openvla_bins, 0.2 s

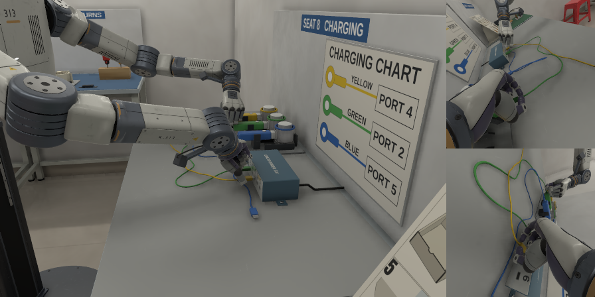R 52 82 902, 51 77 38, -16 -35 92, 4, tips 18 33 106, 19 59 108, 6 45 63, -10 43 56, -22 42 51. L 5 -65 1217, -13 96 23, -15 -25 96, 0, tips 18 -37 107, 19 -51 109, 7 -45 63, -10 -43 56, -22 -42 51. Base. Camera 435, -1 -93 -38

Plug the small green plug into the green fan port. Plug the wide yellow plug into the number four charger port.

129 128 128 124 127 128 0 127 129 128 128 128 128 128 128 128 128 128 128 128 128 128 126 128 128 127 129 128 0 127 140 135 125 114 136 128 128 132 128 130 132 128 130 130 128 128 128
